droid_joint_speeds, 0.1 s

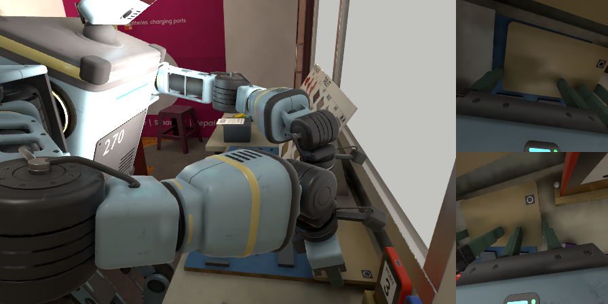R joints 113 48 -102 93 -96 54 -135, 599 -238 55, 33 24 -91, 8 -97 -23, 41. L joints 106 -14 -89 41 -103 79 -124, 603 -104 56, 17 -5 -98, -1 -100 5, 110. Torso joints 436. Base. Camera 491 -656 460, -16 90 -40, 99 15 -4

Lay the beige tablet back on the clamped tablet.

[0.28, 0.42, -0.27, 0.62, -0.02, -0.11, 0.07, 0.64, 0.08, 0.22, -0.02, 0.94, -0.06, 0.21, 0.80, 0.00, 0.000, 0.000, 0.000, 0.00]
